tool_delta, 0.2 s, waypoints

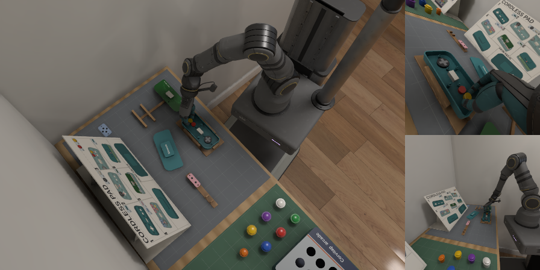R -13 1249 568, 15 99 -8, -49 0 -87, 7, tips 14 25 104, 13 52 105, 6 37 53. Base. Camera 1275, 3 93 38, 100 -3 0

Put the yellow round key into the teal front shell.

R503500480500500501513t499489500i500512500m500498503 B500499500
